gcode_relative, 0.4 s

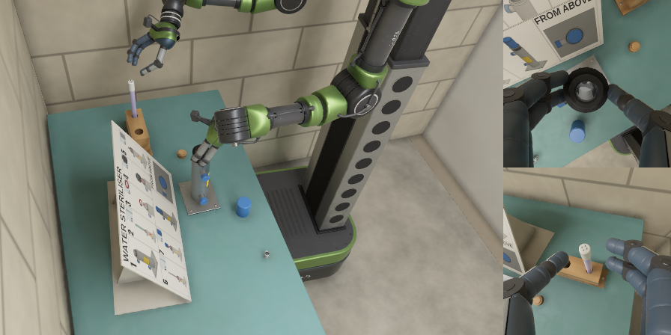R 612 -121 264, 70 33 -63, 42 -91 0, 40, tips 0 -29 145, 12 28 146, -12 28 146. L 483 192 213, 34 -20 -92, -51 -86 0, 39, tips 0 28 145, 12 -28 147, -12 -29 146. Camera 675 982 1174, -25 -58 -78, -96 25 12

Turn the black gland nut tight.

T1 G91 G1 X0.0 Y0.0 Z0.0 A0.0 B0.0 C0.0 S40.2
T2 G91 G1 X-0.3 Y-0.4 Z0.3 A0.1 B0.0 C8.7 S46.0
T2 M100 (thumb) 0.0 21.3 5.6
T2 M100 (index) 0.0 -18.5 4.0
T2 M100 (middle) 0.0 -18.4 3.8
